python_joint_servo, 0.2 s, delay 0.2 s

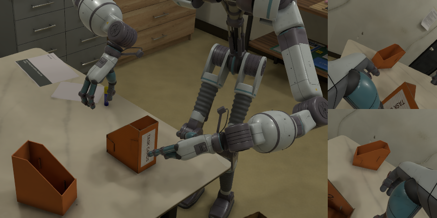R joints 114 53 -96 116 48 -80 87, 730 -204 216, 1 1 -100, 95 -30 1, 61, tips 21 17 153, 30 99 154, 6 99 155. L joints 57 36 -28 90 94 -54 25, 775 102 169, -24 -88 -42, -97 22 9, 86, tips 22 14 152, 22 -129 153, 9 -54 93. Torso joints 453. Base. Camera 1993 700 1153, -76 -38 -53, -49 87 6
right.servo_j([1.982, 0.917, -1.673, 2.029, 0.835, -1.388, 1.525])
right.gripper.move(0.061)
right.move_thumb(0.021, 0.017, 0.153)
right.move_index(0.030, 0.099, 0.154)
right.move_middle(0.006, 0.099, 0.155)
left.servo_j([1.003, 0.625, -0.496, 1.564, 1.637, -0.944, 0.444])
left.gripper.move(0.086)
left.move_thumb(0.022, 0.014, 0.152)
left.move_index(0.022, -0.129, 0.153)
left.move_middle(0.009, -0.054, 0.093)
torso.move(0.453)
base.move(0.000, 0.000, 0.000)

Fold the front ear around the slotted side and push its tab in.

finish()
